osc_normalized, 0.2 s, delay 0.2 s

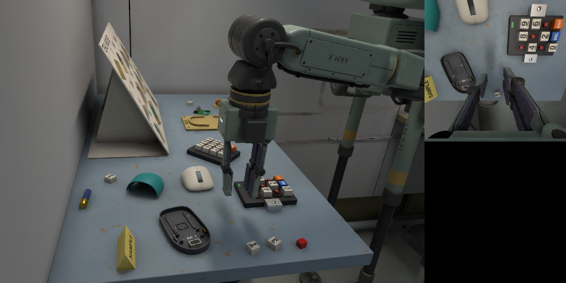R 653 435 81, 0 0 -100, -100 -8 0, 30. Base. Camera 793 950 396, -15 -90 -41, -99 13 7

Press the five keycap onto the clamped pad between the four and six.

[0.002, -0.001, 0.000, 0.000, 0.000, 0.000, 0.50, 0.096, 0.195, 0.000]
